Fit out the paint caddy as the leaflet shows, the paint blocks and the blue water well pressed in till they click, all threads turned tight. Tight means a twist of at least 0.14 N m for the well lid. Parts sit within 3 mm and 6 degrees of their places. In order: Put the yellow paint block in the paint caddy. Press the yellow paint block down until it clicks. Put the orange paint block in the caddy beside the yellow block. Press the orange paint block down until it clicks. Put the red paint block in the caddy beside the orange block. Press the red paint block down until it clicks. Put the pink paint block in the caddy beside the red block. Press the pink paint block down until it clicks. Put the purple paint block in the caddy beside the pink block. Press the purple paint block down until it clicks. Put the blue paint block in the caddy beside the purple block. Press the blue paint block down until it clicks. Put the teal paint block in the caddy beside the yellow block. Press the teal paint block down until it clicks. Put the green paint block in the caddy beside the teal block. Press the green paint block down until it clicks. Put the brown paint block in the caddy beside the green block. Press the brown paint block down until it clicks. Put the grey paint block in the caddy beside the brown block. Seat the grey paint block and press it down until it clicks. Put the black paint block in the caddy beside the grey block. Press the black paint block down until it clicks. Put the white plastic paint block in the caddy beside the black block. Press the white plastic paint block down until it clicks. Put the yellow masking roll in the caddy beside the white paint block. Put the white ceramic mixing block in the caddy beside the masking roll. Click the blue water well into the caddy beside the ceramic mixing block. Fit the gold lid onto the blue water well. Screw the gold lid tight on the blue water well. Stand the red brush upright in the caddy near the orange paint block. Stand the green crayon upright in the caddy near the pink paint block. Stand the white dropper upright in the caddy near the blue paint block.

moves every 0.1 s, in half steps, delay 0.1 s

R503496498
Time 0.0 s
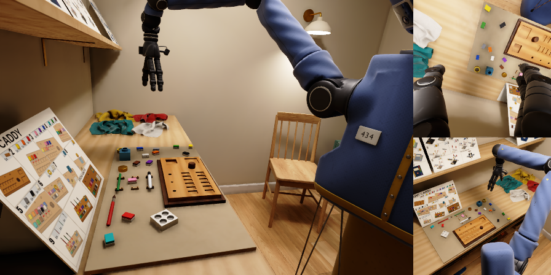C518 R440527520500600500549500413152t500408677i515590678m485590678e551422540

B499499495
B497496483
B494492467
B490488452
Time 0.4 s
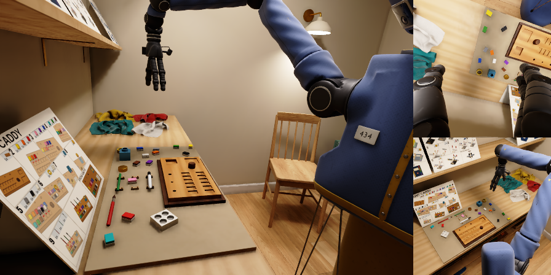C518 R444527528501600500546500411152t500408677i515590678m485590678e553422543

B488485440
R505496502 B487484433
B486483430
B486484435
